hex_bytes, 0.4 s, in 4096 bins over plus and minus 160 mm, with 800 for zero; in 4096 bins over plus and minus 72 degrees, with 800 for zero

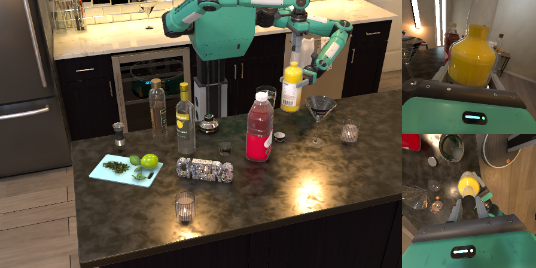R 393 708 1843, 0 100 1, -23 -1 97, 32. L 380 865 1832, -74 1 -67, -67 1 74, 81. Base. Camera 1042, -1 52 85, 100 2 0

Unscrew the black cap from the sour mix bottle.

7FD7FB7FB80C80736FFFF80381080875E8047FE5BC800800800
